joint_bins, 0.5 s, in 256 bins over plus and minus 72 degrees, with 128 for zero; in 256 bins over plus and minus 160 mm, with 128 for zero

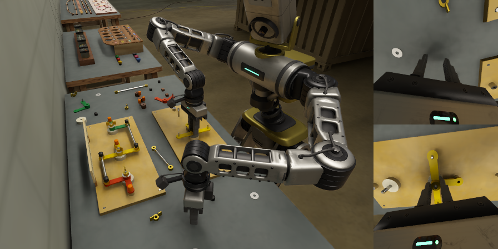R joints 112 25 -113 124 -81 68 94, 315 -63 911, 1 0 -100, -1 -100 0, 23. L joints 82 45 -84 87 -96 89 4, 502 244 890, 1 0 -100, -61 -79 0, 40. Torso joints 375. Base. Camera 738 610 1496, -41 -71 -58, -86 51 -1

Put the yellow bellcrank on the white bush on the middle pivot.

127 128 127 128 126 127 129 85 128 128 128 128 128 128 128 92 128 128 128 128
